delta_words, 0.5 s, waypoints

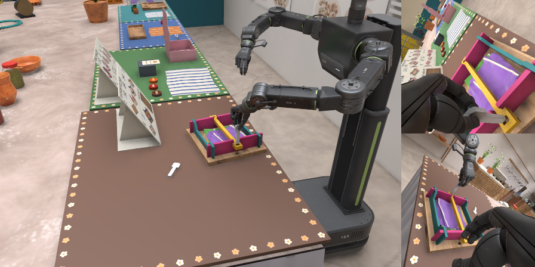R 201 620 1585, -6 99 -16, -38 -17 -91, 30, tips 12 18 105, 20 61 106, 6 61 106, -8 34 56, -17 33 50. L 138 699 1193, -23 97 -10, 36 -1 -93, 3, tips 12 -31 105, 20 -47 105, 4 -46 105, -9 -36 47, -19 -36 42. Base. Camera 851, -1 52 85, 100 2 0

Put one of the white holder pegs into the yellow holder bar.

R close 1t500500500i500500500m500500500r500500500l500500500 L right 1 down 15 near 1 tipnear 1 close 3t500486495i499506498m500508496r500501500l500500500 B499501500
